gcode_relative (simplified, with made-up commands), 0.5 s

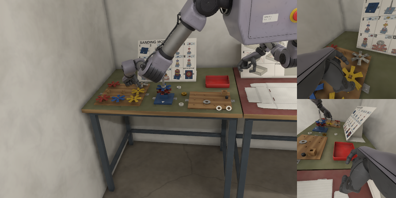R 482 -152 866, -34 22 -92, 62 78 -4, 21, tips 15 22 108, 23 71 109, 5 43 74, -11 40 66, -27 37 59. L 507 541 851, 19 -36 -91, -83 -56 5, 36, tips 15 -11 124, 24 -81 126, 5 -43 75, -11 -40 66, -27 -37 60. Base. Camera -894 457 1494, 88 1 -47, -4 -99 -10

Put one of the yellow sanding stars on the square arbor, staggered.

T1 G91 G1 X0.0 Y0.0 Z0.0 A0.0 B0.0 C0.0 S21.0
T2 G91 G1 X-0.1 Y0.2 Z-35.1 A0.0 B0.0 C0.0 S35.9
